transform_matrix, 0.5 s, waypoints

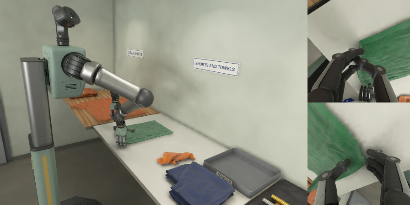R 388 -77 25, 23 22 -95, -66 -68 -31, 40, tips 0 -30 145, 23 28 147, 0 28 146, -23 28 146. L 443 164 95, 4 -2 -100, 87 -49 5, 0, tips 0 -3 140, 23 4 142, 0 -15 150, -23 3 143. Base. Camera -178 -1239 722, 55 78 -30, 83 -56 5
right matrix: 0.718 -0.658 0.226 0.388 -0.696 -0.685 0.216 -0.077 0.012 -0.313 -0.950 0.025; gripper: 0.040; thumb: 0.000 -0.030 0.145; index: 0.023 0.028 0.147; middle: 0.000 0.028 0.146; ring: -0.023 0.028 0.146
left matrix: 0.494 0.868 0.044 0.443 0.869 -0.494 -0.018 0.164 0.007 0.047 -0.999 0.095; gripper: 0.000; thumb: 0.000 -0.003 0.140; index: 0.023 0.004 0.142; middle: 0.000 -0.015 0.150; ring: -0.023 0.003 0.143
base: 0.000 0.000 0.000

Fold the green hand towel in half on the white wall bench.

right matrix: 0.716 -0.658 0.233 0.401 -0.698 -0.682 0.219 -0.065 0.015 -0.319 -0.948 0.022; gripper: 0.043; thumb: 0.000 -0.031 0.145; index: 0.023 0.030 0.148; middle: 0.000 0.031 0.147; ring: -0.023 0.031 0.148
left matrix: 0.494 0.868 0.044 0.443 0.870 -0.494 -0.018 0.165 0.006 0.047 -0.999 0.095; thumb: 0.000 -0.011 0.136; middle: 0.000 0.004 0.142
